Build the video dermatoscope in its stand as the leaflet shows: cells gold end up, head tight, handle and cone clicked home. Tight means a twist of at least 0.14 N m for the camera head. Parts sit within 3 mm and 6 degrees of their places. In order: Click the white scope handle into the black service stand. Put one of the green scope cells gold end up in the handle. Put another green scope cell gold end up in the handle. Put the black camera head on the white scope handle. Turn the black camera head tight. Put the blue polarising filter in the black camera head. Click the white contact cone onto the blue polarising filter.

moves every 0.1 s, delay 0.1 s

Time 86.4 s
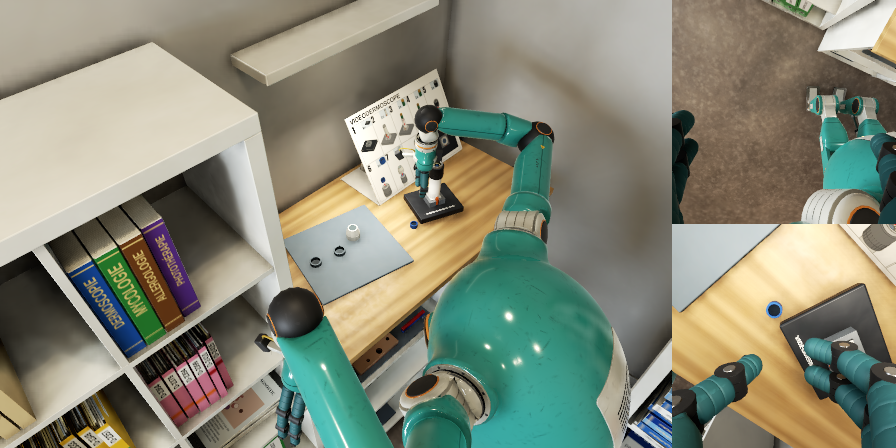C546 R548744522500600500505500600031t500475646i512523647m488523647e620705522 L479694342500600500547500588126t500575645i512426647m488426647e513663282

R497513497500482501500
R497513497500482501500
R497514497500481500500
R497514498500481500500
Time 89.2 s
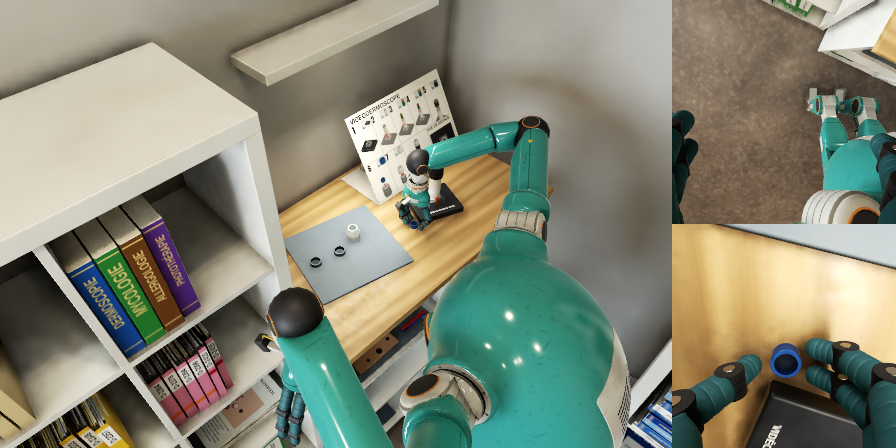C546 R543775519500600501430500572032t500475646i512524647m488524647e616701522 L479694342500600500547500588126t500575645i512426647m488426647e513662282

Ri500495500
Rt500506500i500495500m500494500
Rt500506500i500495500m500494500
Ri500495500m500494500
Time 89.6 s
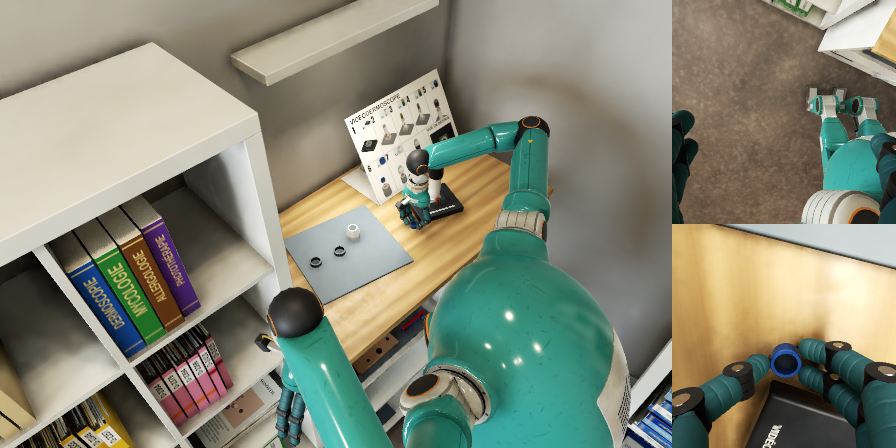C546 R543775519500600501430500572019t500482646i512518647m488517647e616701522 L479694342500600500547500588126t500575645i512426647m488426647e513662282

Rt500501500i500495500m500499500
Rt500503499i500498500m500497499
Rt500507497i500497498m500495497
Rt500510496i500495497m500493497
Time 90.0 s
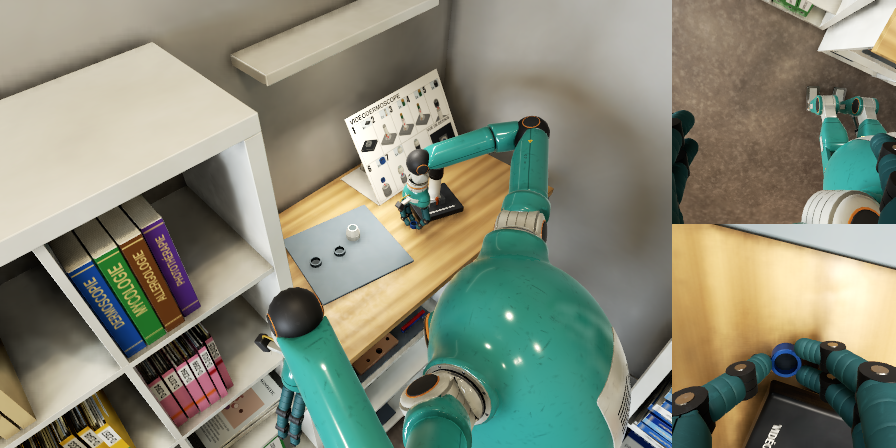C546 R543775519500600501430500572016t500482646i512516647m488516647e616701522 L479694342500600500547500588126t500575645i512426647m488426647e513662282

Rt500508497i500496498m500494498
hold
hold
R500491500
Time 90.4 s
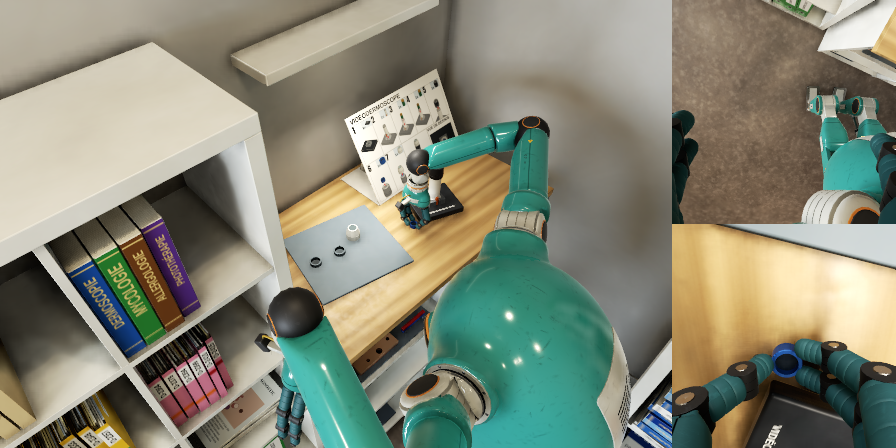C546 R543775519500600500430500572015t500484646i512516646m488516647e616701522 L479694342500600500547500588126t500575645i512426647m488426647e513662282

R500480500
R500469500
R500461501
R500455503
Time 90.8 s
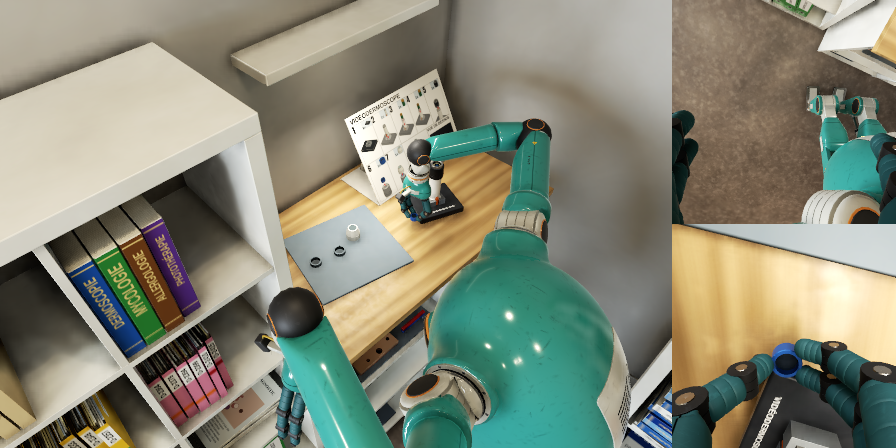C546 R543765519500600500430500572015t500484646i512516646m488516647e618703522 L479694342500600500547500588126t500575645i512426647m488426647e513662282

R500453506t500508497i500495499m500493498
R501455513t500509496i500494498m500492497
R502458521
R505464530t500509497
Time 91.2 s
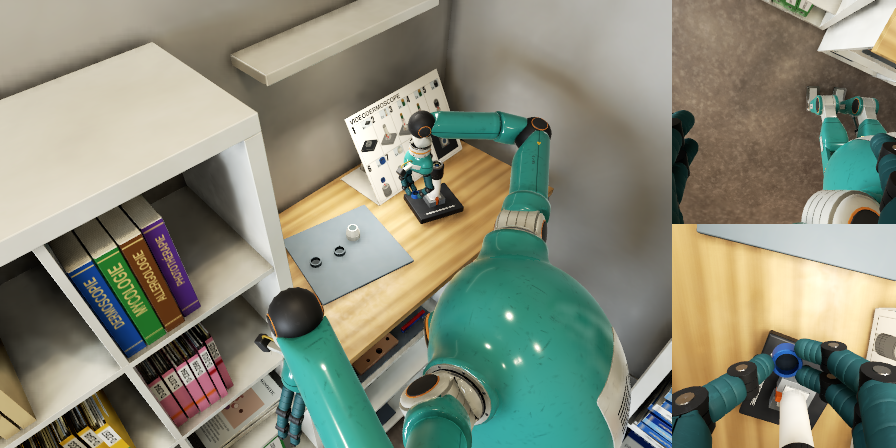C546 R544745523500600500430500572015t500484645i512516647m488516647e617702522 L479694342500600500547500588126t500575645i512426647m488426647e513662282

R510471535
R519474532
R528475524e509508498
R530481516e514503495
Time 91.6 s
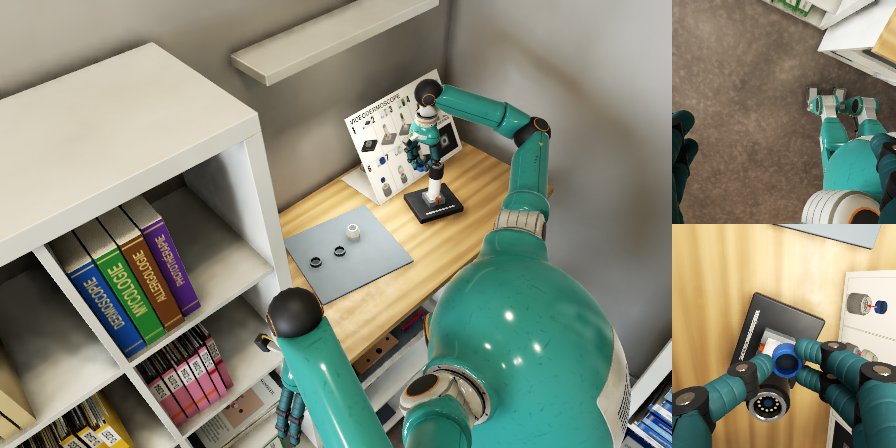C546 R550731537499600499430500572015t500484646i512516646m488516647e617701522 L479694342500600500547500588126t500575645i512426647m488426647e513662282

R527488510e517498493
R520496506e514497494
R512504503e511503496
R506506501e506504498
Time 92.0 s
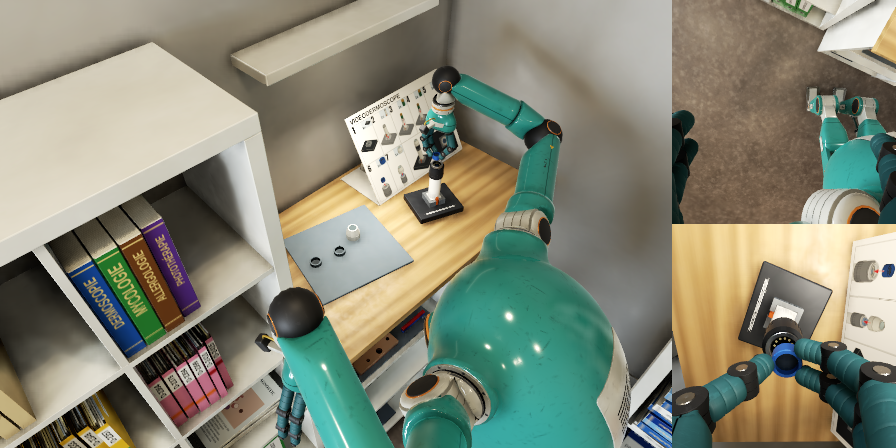C546 R561727541500600500430500572015t500484646i512516646m488516647e624702520 L479694342500600500547500588126t500575645i512426647m488426647e513663282

R502503501
hold
hold
hold
R500502500
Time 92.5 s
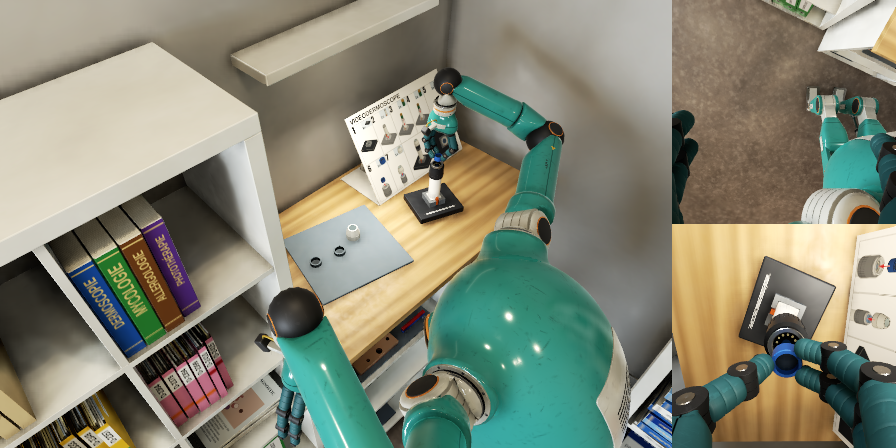C546 R562728541500600500430500572015t500484646i512516646m488516647e625703519 L479694342500600500547500588126t500575645i512426647m488426647e513663282

R499504499501501500500
R499505499502501499500e503496498
R499505499
R499505499
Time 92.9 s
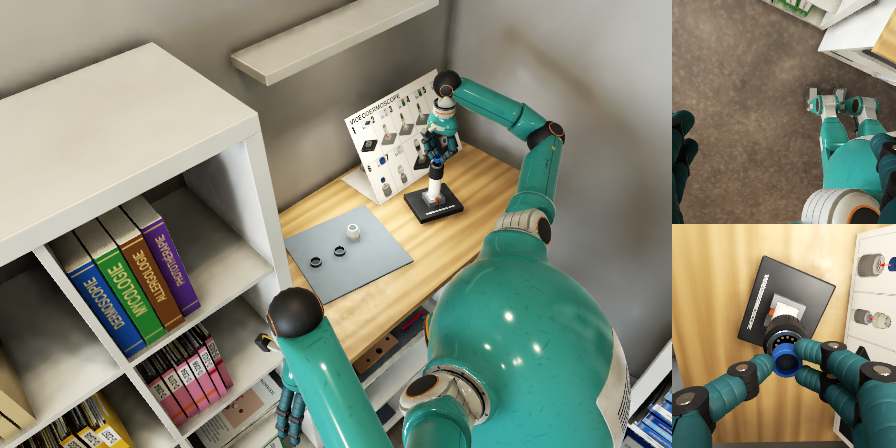C546 R561730541501600502431499572015t500484646i512516646m488516647e626702519 L479694342500600500547500588126t500575645i512426647m488426647e513663282

R500505500
R500506501
R500506500
R500504500
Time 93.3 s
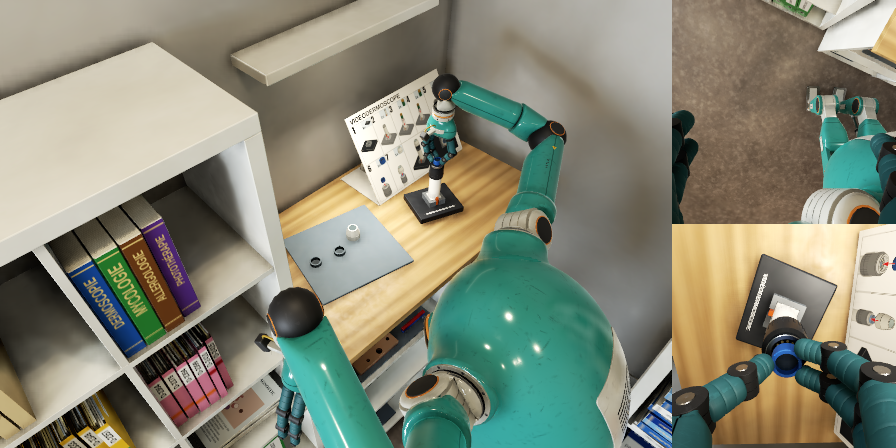C546 R561732541501600502431499572015t500484646i512516646m488516647e626702519 L479694342500600500547500588126t500575645i512426647m488426647e513663282

hold
R500500500
hold
Rt500508497i500495498m500494498
Rt500503499i500498499m500497499
Rt500499500i500501500m500501500
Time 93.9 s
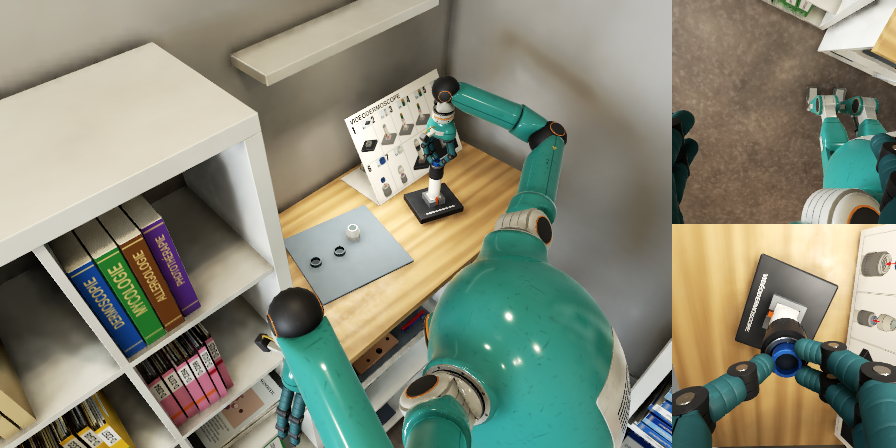C546 R561733541501600502431499572015t500484646i512516646m488516647e627703518 L479694342500600500547500588126t500575645i512426647m488426647e513663282

Rt500498500i500502500m500502500
Rt500497500i500503500m500503500
Rt500496500i500504500m500504500
Rt500490500i500510500m500510500
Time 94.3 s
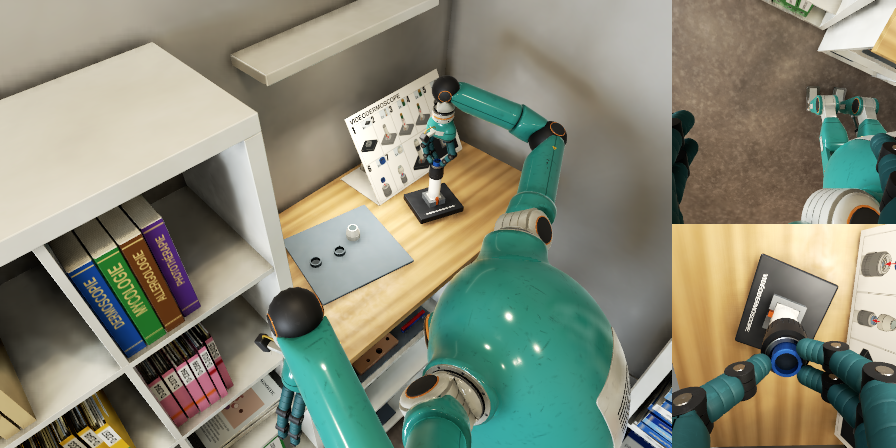C546 R561733541501600502431499572019t500481646i512518646m488518647e627703518 L479694342500600500547500588126t500575645i512426647m488426647e513663282

Rt500484500i500516500m500516500
Ri500513500
hold
hold
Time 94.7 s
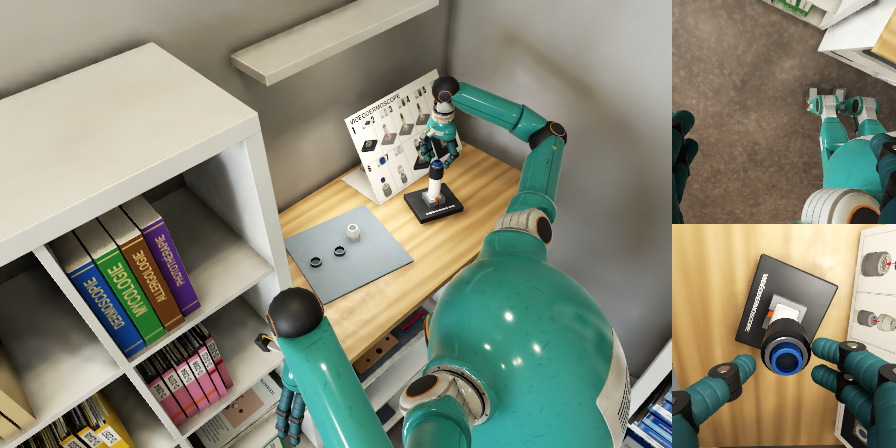C546 R561733541501600502431499572046t500468646i512531647m488531647e627703518 L479694342500600500547500588126t500575645i512426647m488426647e513663282

hold
Ri500501500
R500498500
R500496500
R496491498
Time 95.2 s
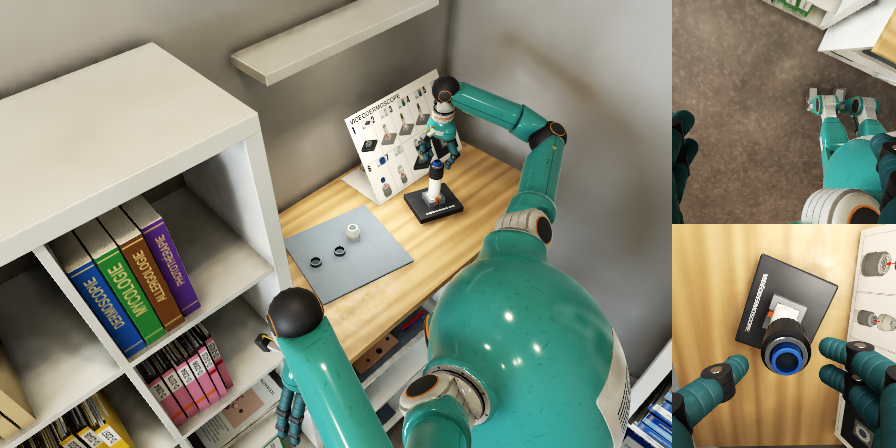C546 R561733541501600502431499572053t500464646i512534647m488535647e626703519 L479694342500600500547500588126t500575645i512426647m488426647e513663282

R490487495
R478491489
R465499483
R457507479
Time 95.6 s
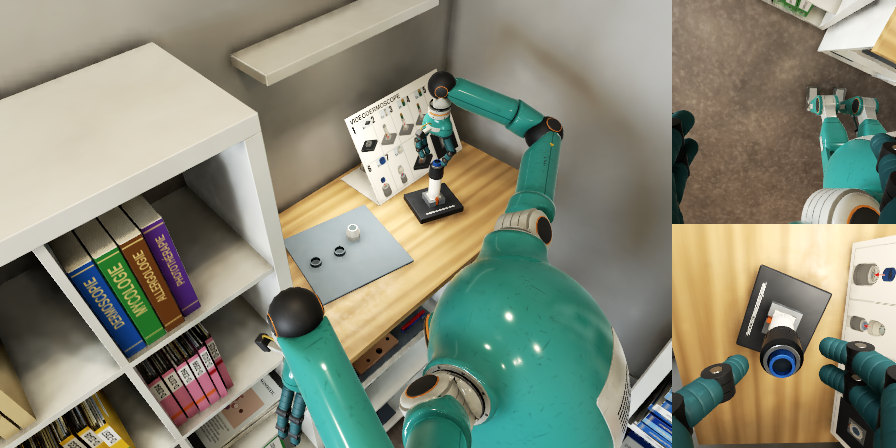C546 R556729538501600502431499572053t500464646i512534647m488535647e623698519 L479694342500600500547500588126t500575645i512426647m488426647e513663282

R455513478499500501500
R455516477
R455516477
R454514478
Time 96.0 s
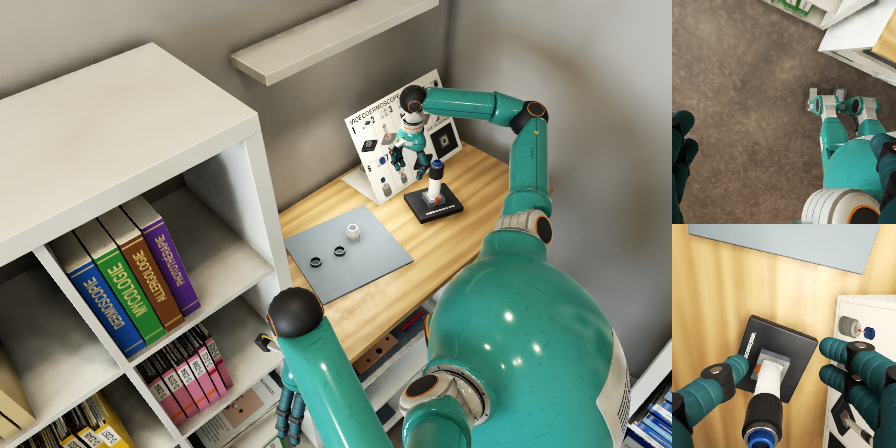C546 R536733529501600501431500572053t500464646i512534647m488535647e610686520 L479694342500600500547500588126t500575645i512426647m488426647e513663282

R454514478
R454515478e456483492
R455516478
R457520479499500501500
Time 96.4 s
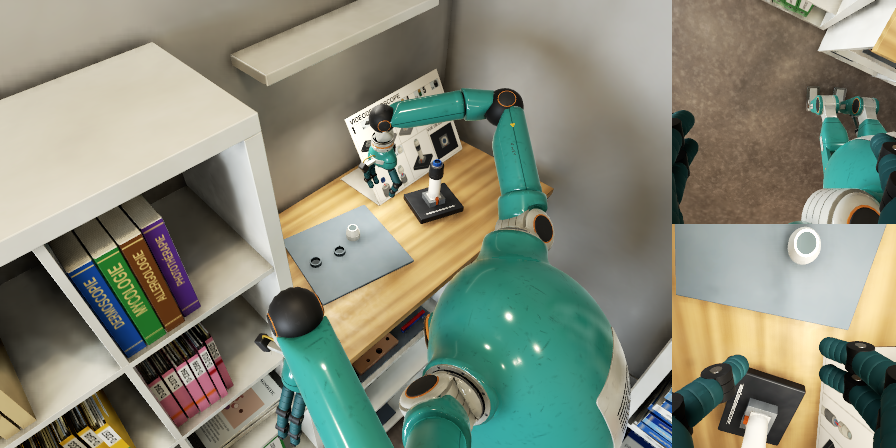C546 R516740519501600502431500572053t500464646i512534647m488535647e590675516 L479694342500600500547500588126t500575645i512426647m488426647e513663282

R460525481
R469529485
R480531490
R490527496
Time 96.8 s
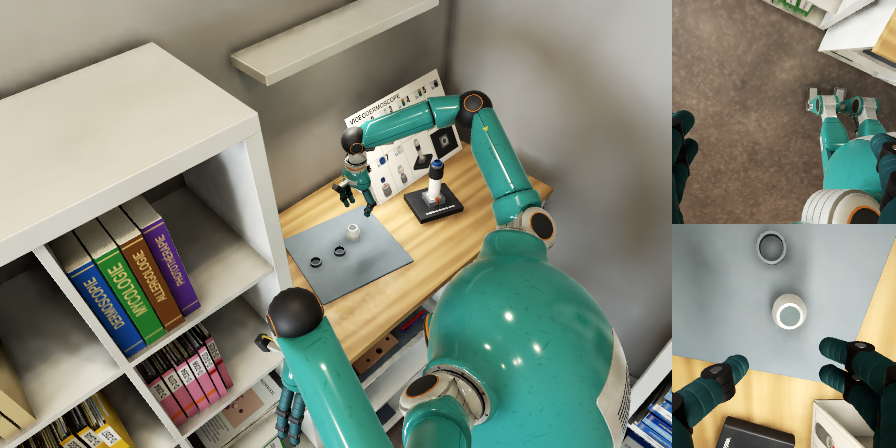C546 R499751511501600501431500572053t500464646i512534647m488535647e571673511 L479694342500600500547500588126t500575645i512426647m488426647e513662282

R496521499e496511504
R499511499
R500504500499500501500
R500500500
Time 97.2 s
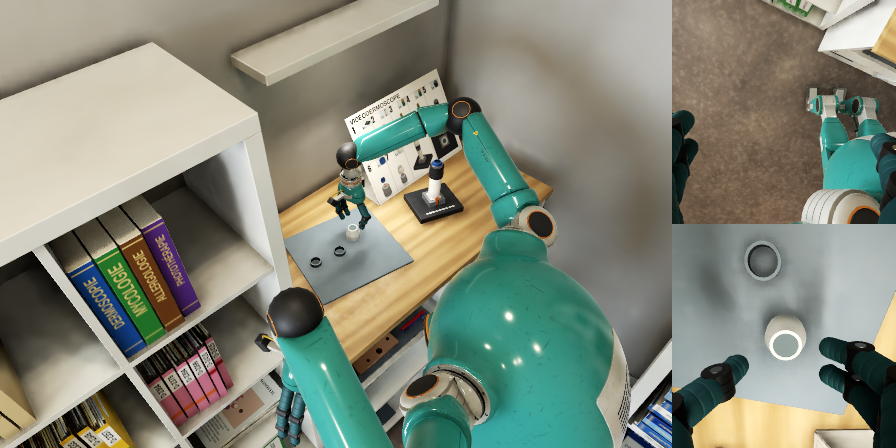C546 R496760509500600501431500572053t500464646i512534647m488535647e567677512 L479694342500600500547500588126t500575645i512426647m488426647e513663282

hold
hold
R500507500
R499515500
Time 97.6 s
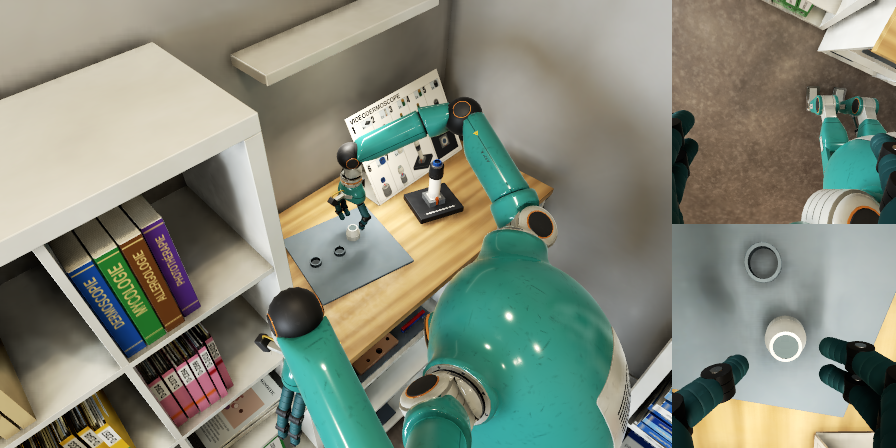C546 R496760509499600500431500572053t500464646i512534647m488535647e567677512 L479694342500600500547500588126t500575645i512426647m488426647e513663282

R499522500
R500525500
R500523500
R500517500
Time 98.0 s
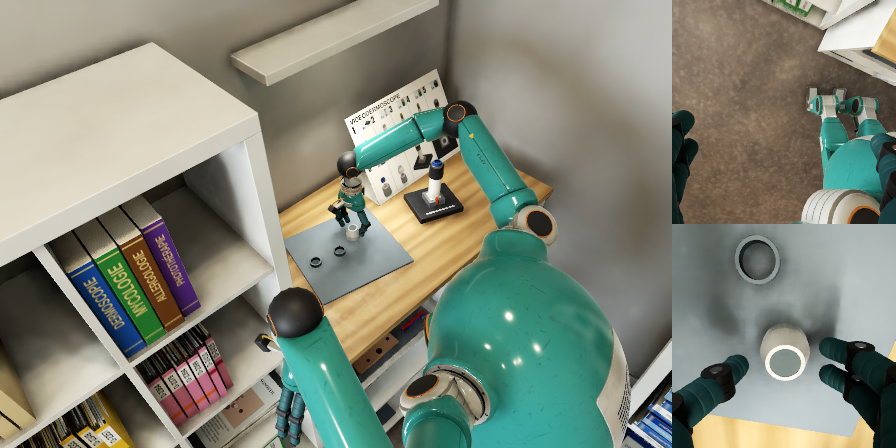C546 R496769509500600500431500572053t500464646i512534647m488535647e565680512 L479694342500600500547500588126t500575645i512426647m488426647e513663282

R500509500e499506502
hold
hold
hold
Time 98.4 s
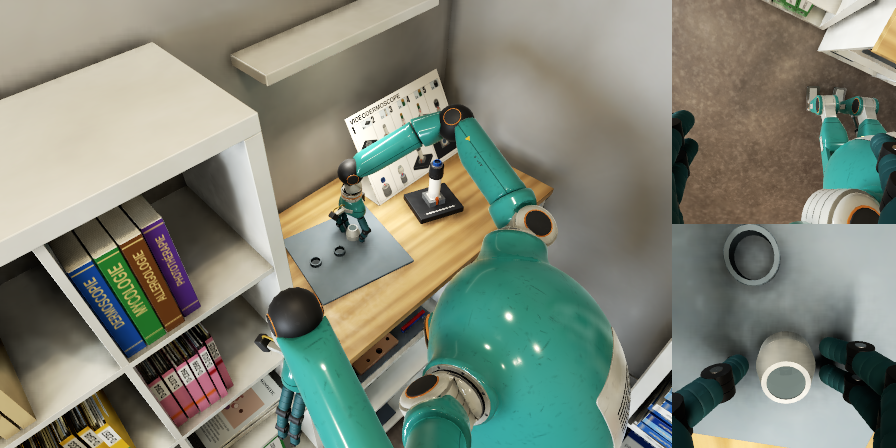C546 R496774509500600500431500572053t500464646i512534647m488535647e563682513 L479694342500600500547500588126t500575645i512426647m488426647e513663282

R500500500t500503500i500498500m500497500
Rt500506500i500495500m500495500
Rm500494500
Rt500506500i500495500m500494500
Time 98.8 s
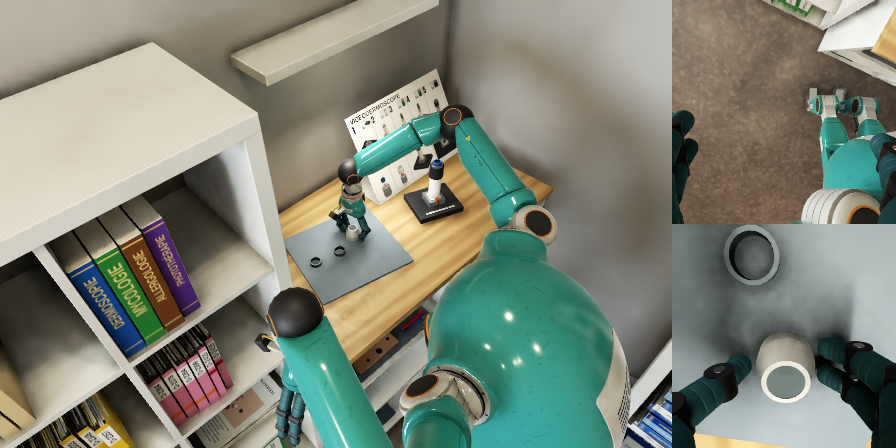C546 R496774509499600500431500572047t500468646i512532647m488532647e564682513 L479694342500600500547500588126t500575645i512426647m488426647e513663282

Rt500506500i500495500m500494500
Rt500506500i500495500m500494500
Rt500506500i500495500m500494500
Rt500503499i500499500m500498499
Rt500510497i500494499m500493498
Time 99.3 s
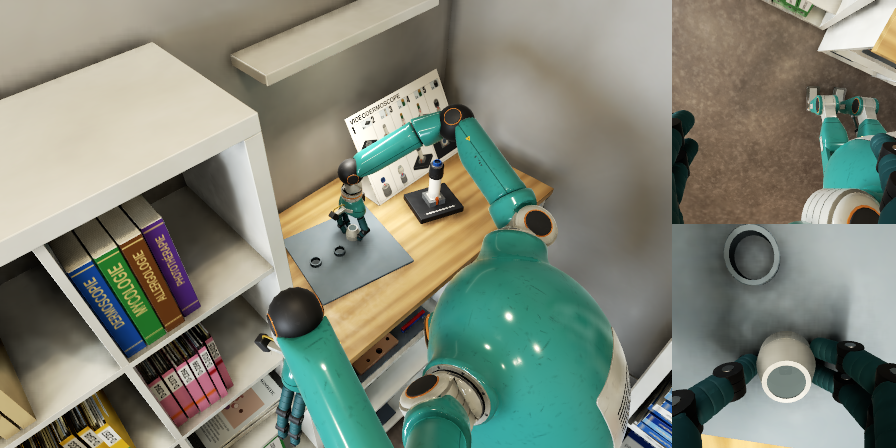C546 R496773509499600500431500572036t500473646i512527647m488526647e564682513 L479694342500600500547500588126t500575645i512426647m488426647e513663282

Rt500517494i500488497m500487496
Rt500520492i500485495m500484495
Rt500518493
Rt500519493i500485495m500483495
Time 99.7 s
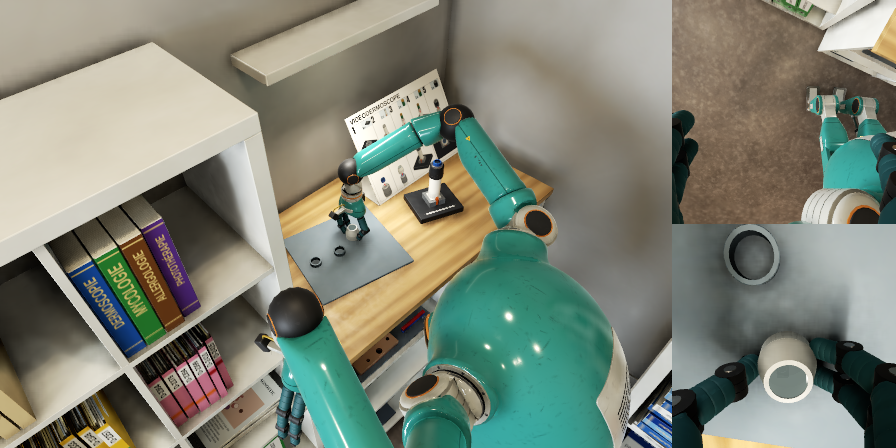C546 R496774509499600500431500572034t500475645i512526647m488526647e564682513 L479694342500600500547500588126t500575645i512426647m488426647e513663282

hold
Ri500485496
hold
R501492501
R504483502
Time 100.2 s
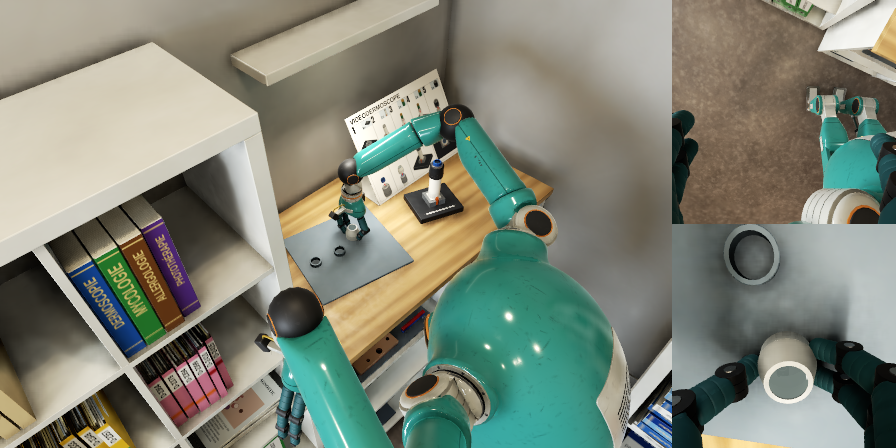C546 R496773509500600500431500572033t500476645i512526646m488526647e564682513 L479694342500600500547500588126t500575645i512426647m488426647e513663282

R512473505
R521466510500500499500
R530466515
R535469517
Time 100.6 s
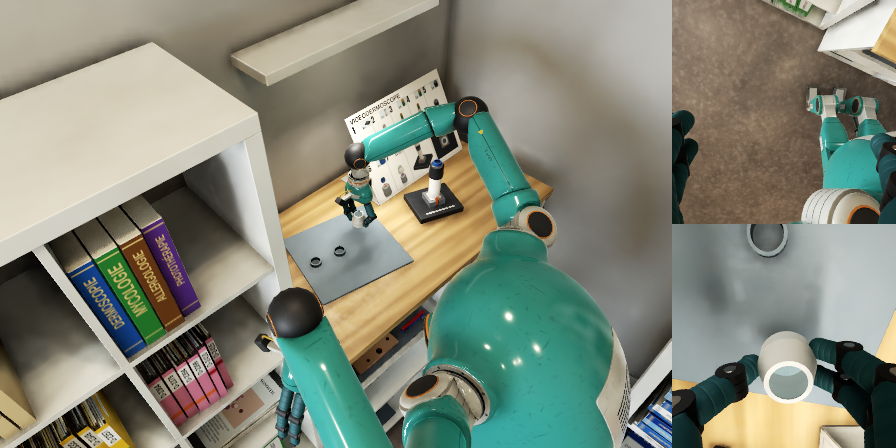C546 R503760513500600500431500572033t500476645i512526646m488525647e572678514 L479694342500600500547500588126t500575645i512426647m488426647e513663282

R537470518
R538471519
R538472519
R538472519
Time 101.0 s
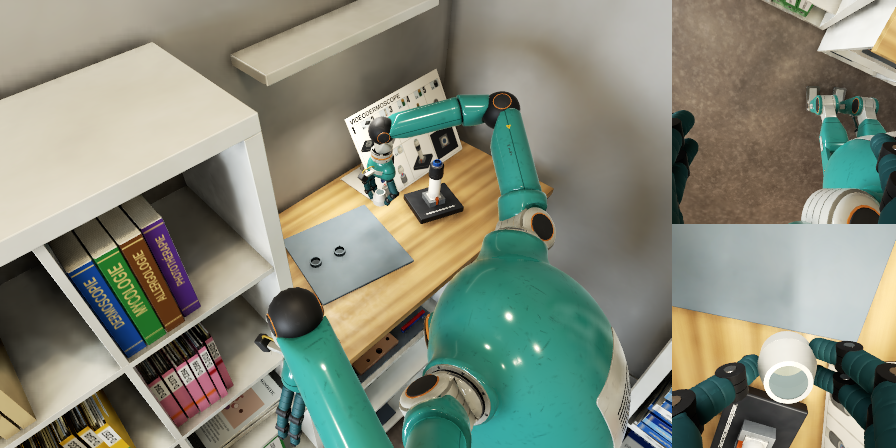C546 R520747521500600500431500572033t500476645i512526646m488525647e592679518 L479694342500600500547500588126t500575645i512426647m488426647e513663282

R538472519501500499500
R538472519
R538471519
R538471519
